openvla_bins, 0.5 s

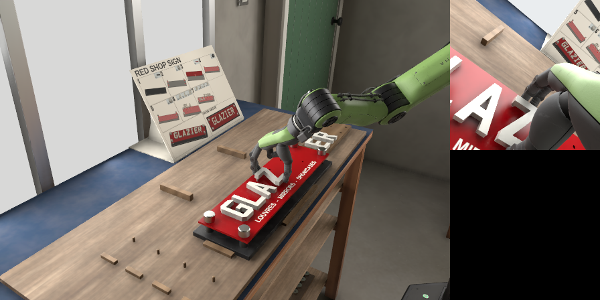R 117 59 999, 0 88 47, -84 -25 47, 65, tips 15 7 125, 24 88 125, 6 87 125, -10 43 56. Base. Camera 579, 1 -89 -45

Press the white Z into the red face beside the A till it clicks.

128 136 132 128 128 128 133 128 128 128 128 128 128 128 128 128 128 128 128 128 128 128
